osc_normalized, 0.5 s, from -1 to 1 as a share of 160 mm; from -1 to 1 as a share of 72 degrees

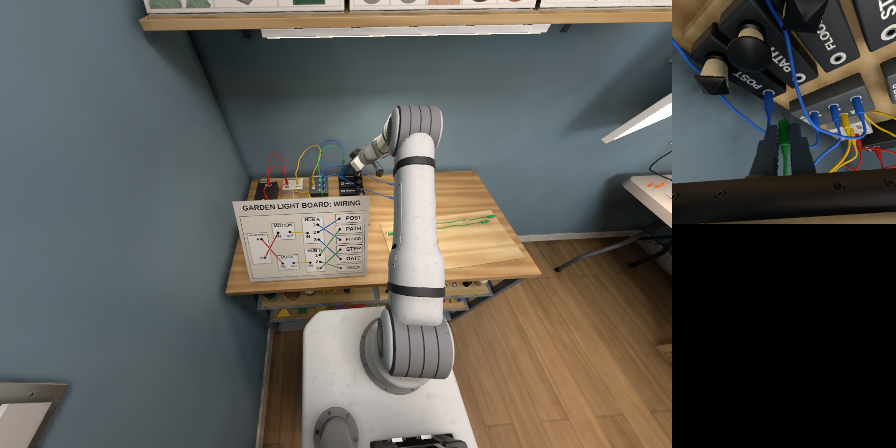R 783 43 116, 38 55 -74, -82 57 0, 11. Base. Camera -3 144 772, 59 -4 -80, -7 -100 0

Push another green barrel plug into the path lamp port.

[-0.080, 0.017, -0.159, 0.000, 0.000, 0.000, 0.99, 0.000, 0.000, 0.000]
